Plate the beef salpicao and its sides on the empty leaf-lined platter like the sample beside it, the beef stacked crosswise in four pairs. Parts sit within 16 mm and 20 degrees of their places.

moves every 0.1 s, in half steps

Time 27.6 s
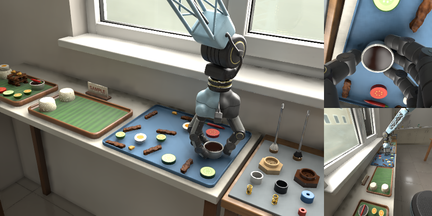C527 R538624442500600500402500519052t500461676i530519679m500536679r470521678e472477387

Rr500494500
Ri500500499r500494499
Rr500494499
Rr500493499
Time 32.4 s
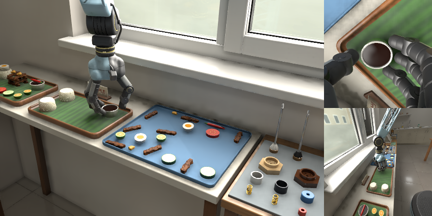C527 R457620494500600501405500468061t500455676i530525678m500539678r470520679e441458425

R513444485t500495500i500515500m500506500r500516500
R527440472498500499500t500499500m500502500r500514500
R533452467t500501500m500499500r500510500
R531466470t500502500i500501500m500498500
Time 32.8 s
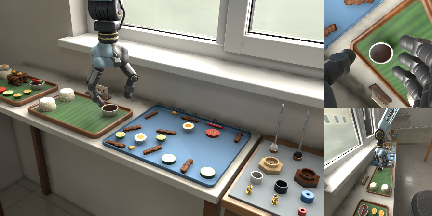C527 R462608490501600500405501468074t500449676i530543678m500546678r470540678e441451417

R520484482t500503500m500497500
R507494493t500503500
Rt500503500
Rt500503500
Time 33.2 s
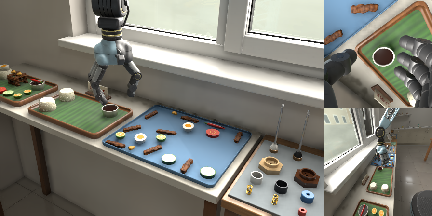C527 R465606487500600500405500468069t500451676i530543678m500544678r470543678e442449414

Ri500501500r500501500
Rt500495502i500512502m500506502r500511502
Rt500479504i500535501m500522504r500535501
Rt500464502i500562491m500533502r500566488
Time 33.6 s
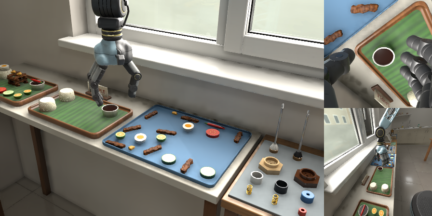C527 R464606487500600500405500468091t500442679i530564681m500556681r470564681e442449414

Rt500460498i500565480m500539498r500564482
Rt500472496i500547478m500528496r500543482
Ri500523486r500519488
Rt500493498i500511492r500511491
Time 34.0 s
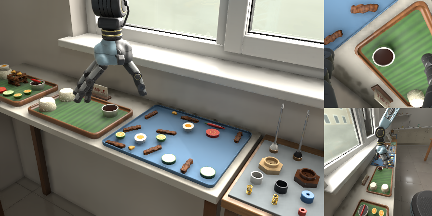C527 R464606487500600500405500468152t500411677i530622659m500589678r470619662e442449414

hold
R501500498t500500499m500498500
R512502486t500506500m500494500
R526504474t500509500m500491500
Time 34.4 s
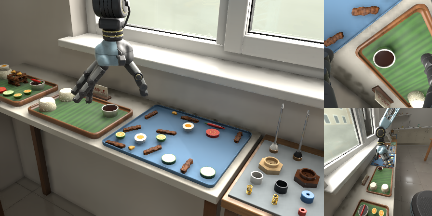C527 R466606485500600500405500468151t500412676i530624657m500586678r470625657e442449413

R533506467500498500500t500510500m500490500
R534506465497498500500t500510500m500490500
R534506465496498499500t500509500m500490500
R535506464496496499500t500507499m500489499
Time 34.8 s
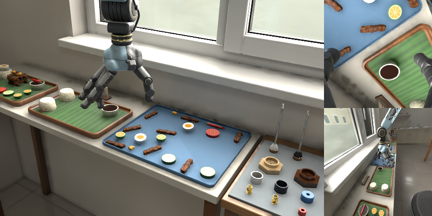C527 R472607479500600498406500467129t500422677i530624658m500574678r470625657e446450409

R538506461496496499500t500506499m500489500
R538508461496496499500t500506499m500489500
R538508461494496498500t500507499m500489500
R537508462494496498500t500508500m500488500
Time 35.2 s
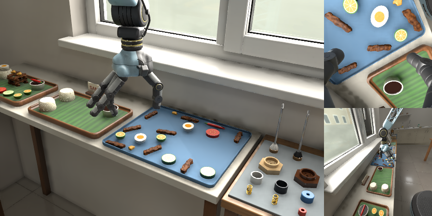C527 R481609470501600494407499463106t500430676i530624658m500559678r470625657e449451406

R538506463496496499500t500508500m500488500
R539506462496496499500t500509500m500488499
R538508461494494498500t500509500m500488494
R537508462494496498500t500509500m500489489
